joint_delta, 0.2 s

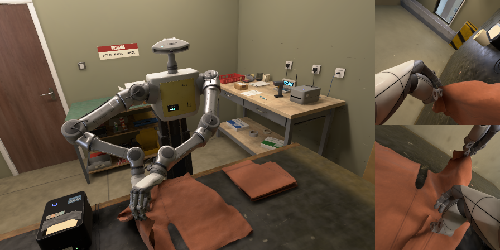R joints 33 73 -70 126 16 -64 98, 541 -331 47, 2 7 -100, 97 -26 0, 35, tips 14 26 134, 24 78 135, 6 77 135, -11 76 131. L joints 70 -12 -65 45 3 -26 46, 732 -368 193, 52 -27 -81, -43 73 -53, 0, tips 18 -46 132, 25 -60 135, 6 -58 134, -11 -56 131. Torso joints 804. Base. Camera 1292 -359 768, -86 29 -42, 35 93 -8

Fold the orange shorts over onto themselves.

R495494499493491503501499t500499500i500498500m500499500r500500500 Lt500491496i499508497m500502499r500499499 B500500500
